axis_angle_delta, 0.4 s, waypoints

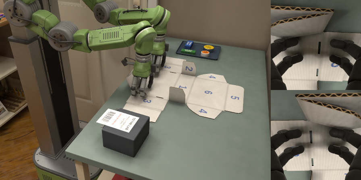R 473 -106 7, 0 1 -100, -3 100 1, 48, tips 18 -32 131, 18 32 131, -18 32 130, -18 -32 131. L 467 95 8, 0 0 -100, -3 100 0, 57, tips 18 33 133, 18 -40 135, -18 -34 133, -18 37 133. Base. Camera 776 -931 597, -31 77 -55, 93 38 0

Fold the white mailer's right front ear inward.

right position: -0.2 -0.1 0.1; rotation: 0.52 -0.82 0.25 0.2; gripper: 4.9; thumb: 0.0 0.0 0.0; index: 0.0 0.0 0.0; middle: 0.0 -0.1 0.0; ring: 0.0 0.0 0.0
left position: -0.3 0.1 0.2; rotation: 0.85 0.38 -0.37 0.1; gripper: 5.5; thumb: 0.1 0.0 -0.1; index: 0.0 0.2 -0.2; middle: 0.0 0.2 -0.2; ring: 0.0 -0.4 -0.2
base: 0.0 0.0 0.0
